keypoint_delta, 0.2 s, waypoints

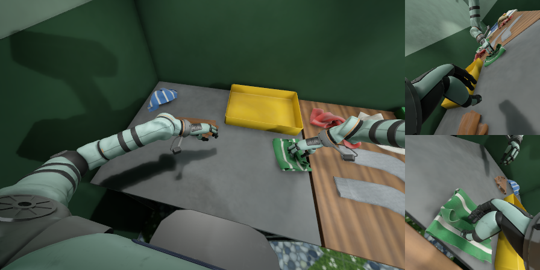R 393 575 297, 6 100 -2, -98 7 21, 27, tips 13 19 104, 18 59 105, 3 59 105. L 20 500 341, 41 91 11, -87 42 -25, 22, tips 9 -23 104, 18 -61 105, 3 -53 105. Base. Head 14 49. Camera 1382, -2 81 58, 100 3 0

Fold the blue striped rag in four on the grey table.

R506494500492501501500499499t500500500i500500500m500500500 L499500500504497502497501499t500500500i500500500m500501499 B500500500 E499500
